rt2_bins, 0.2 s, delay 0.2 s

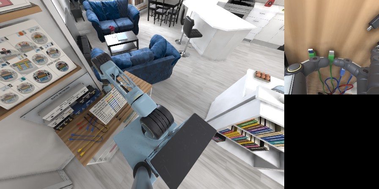R 800 61 838, -11 24 -97, -91 -41 0, 7, tips 0 -17 158, 30 112 167, 0 13 160, -30 109 169. Base. Camera -7 158 1897, 41 -35 -84, -65 -76 0

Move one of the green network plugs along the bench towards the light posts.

0 141 103 132 128 134 129 255 128 128 128 128 126 129 128 128 128 128 126 128 128 128 128
